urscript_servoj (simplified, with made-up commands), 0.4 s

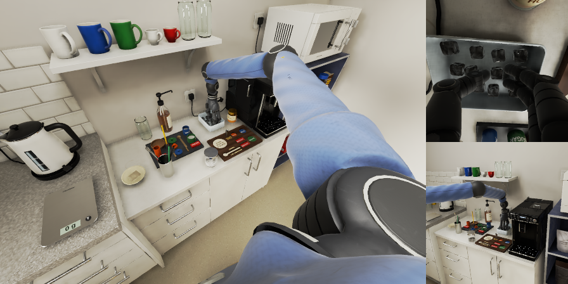R joints 93 44 -118 58 -69 15 -72, 910 -589 33, 0 0 -100, -100 2 0, 24, tips 0 -24 176, 15 22 178, -15 23 178. Torso joints 723. Base. Head -34 44. Camera 126 -55 743, 59 -41 -69, -57 -82 0
servoj([1.6257, 0.7661, -2.0619, 1.0170, -1.1988, 0.2618, -1.2640])
rq_move(214)
set_thumb([0.000, -0.024, 0.176])
set_index([0.015, 0.022, 0.178])
set_middle([-0.015, 0.023, 0.178])
set_torso([0.723])
set_base([0.000, 0.000, 0.0000])
set_head([-0.6013, 0.7601])

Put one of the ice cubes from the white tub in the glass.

servoj([1.6150, 0.7636, -2.0603, 1.0116, -1.1898, 0.2593, -1.2633])
rq_move(213)
set_thumb([0.000, -0.025, 0.176])
set_index([0.015, 0.023, 0.179])
set_middle([-0.015, 0.023, 0.179])
set_base([0.000, 0.000, 0.0006])
set_head([-0.5996, 0.7593])
